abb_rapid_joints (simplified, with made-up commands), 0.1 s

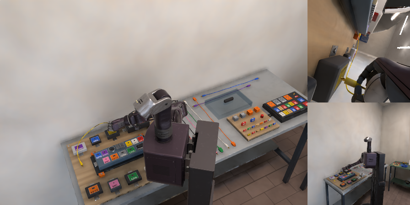R joints -11 58 -10 86 -14 18 -4, 488 -393 79, 87 -29 -40, 36 93 10, 0, tips 13 31 90, 16 44 91, 5 38 53, -8 35 47, -18 36 43. Torso joints 762. Base. Camera -130 707 1311, 21 -72 -65, -97 -24 -6
MoveAbsJ [-10.6,57.5,-10.1,86.1,-14.5,17.8,-4.4], v10, fine, tool0;
g_MoveTo 0.0;
Set_thumb [13.2,31.0,89.5];
Set_index [15.9,44.5,90.8];
Set_middle [5.3,37.6,53.0];
Set_ring [-8.1,35.2,46.9];
Set_little [-18.5,35.6,42.6];
Set_torso [762.3];
Set_base [0.0,0.0,0.0];

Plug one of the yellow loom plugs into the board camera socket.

MoveAbsJ [-10.9,57.3,-10.0,86.0,-14.5,17.9,-4.5], v40, fine, tool0;
Set_thumb [15.7,41.7,83.6];
Set_index [17.9,35.4,85.4];
Set_ring [-8.2,35.3,46.7];
Set_little [-18.2,35.6,42.6];
Set_base [-0.1,-0.2,0.0];
